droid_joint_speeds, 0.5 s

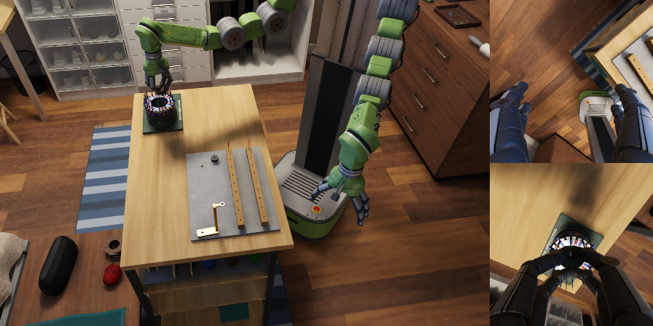R joints 33 24 44 41 125 141 108, 524 -484 1005, -1 -1 -100, 96 -27 0, 0, tips 19 -6 145, 18 5 146, -18 5 145, -18 -4 146. L joints 14 50 15 44 125 141 -158, 654 346 1038, 0 0 -100, 0 -100 0, 126, tips 18 74 147, 18 -74 147, -18 -74 147, -18 74 147. Torso joints 782. Base. Camera 1329 492 1908, -55 -39 -74, -58 82 0

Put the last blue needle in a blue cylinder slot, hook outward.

[0.00, 0.01, -0.17, 0.07, 0.13, -0.18, 0.12, 1.00, 0.000, 0.000, 0.000, 0.000, 0.000, 0.000, 0.000, 0.000, 0.000, 0.000, 0.000, 0.000, 0.00, 0.00, 0.00, 0.00, 0.00, 0.00, 0.00, 0.00, 0.000, 0.000, 0.000, 0.000, 0.000, 0.000, 0.000, 0.000, 0.000, 0.000, 0.000, 0.000, 0.000, 0.000, 0.000, 0.000]
